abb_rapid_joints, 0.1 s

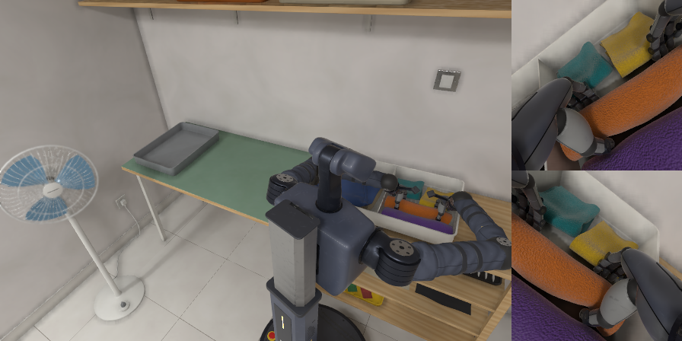R joints 79 36 -94 77 78 -40 23, 663 -134 788, -5 14 -99, 91 41 1, 63, tips 15 7 124, 21 86 125, 4 86 125, -12 86 121, -28 89 109. L joints 71 19 -86 88 35 -75 88, 616 13 787, 4 -14 -99, -98 -19 -1, 64, tips 15 -7 125, 21 -86 126, 4 -86 126, -13 -87 122, -27 -88 109. Torso joints 598. Base. Camera -549 -437 1880, 49 63 -60, 75 -66 -9
T_ROB_R: MoveAbsJ [79.1,36.1,-93.9,76.5,77.8,-39.6,23.4], vmax, fine, tool0;
T_ROB_R: g_MoveTo 63.5;
T_ROB_R: Set_thumb [14.8,7.5,123.8];
T_ROB_R: Set_index [20.6,86.3,125.5];
T_ROB_R: Set_middle [3.9,85.6,125.3];
T_ROB_R: Set_ring [-12.2,86.5,121.4];
T_ROB_R: Set_little [-27.7,88.8,109.2];
T_ROB_L: MoveAbsJ [71.2,19.4,-85.6,88.1,35.5,-74.8,88.4], vmax, fine, tool0;
T_ROB_L: g_MoveTo 63.6;
T_ROB_L: Set_thumb [15.0,-7.5,124.6];
T_ROB_L: Set_index [21.1,-86.0,125.8];
T_ROB_L: Set_middle [3.7,-86.1,125.6];
T_ROB_L: Set_ring [-12.9,-86.8,122.0];
T_ROB_L: Set_little [-27.4,-88.2,109.5];
Set_torso [597.6];
Set_base [0.0,0.0,0.0];

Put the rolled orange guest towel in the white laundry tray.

T_ROB_R: MoveAbsJ [79.3,35.8,-93.9,76.1,78.1,-40.0,23.1], vmax, fine, tool0;
T_ROB_R: g_MoveTo 64.3;
T_ROB_R: Set_thumb [14.8,7.3,123.8];
T_ROB_R: Set_index [20.6,86.4,125.4];
T_ROB_R: Set_middle [4.0,85.9,125.4];
T_ROB_R: Set_ring [-12.8,85.8,122.2];
T_ROB_L: MoveAbsJ [71.3,19.3,-85.6,87.8,35.8,-74.8,88.1], vmax, fine, tool0;
T_ROB_L: g_MoveTo 63.7;
T_ROB_L: Set_thumb [15.1,-7.5,124.4];
T_ROB_L: Set_index [20.5,-86.7,125.4];
T_ROB_L: Set_middle [3.8,-85.8,125.4];
T_ROB_L: Set_ring [-12.9,-87.0,122.0];
Set_base [0.2,0.0,0.0];
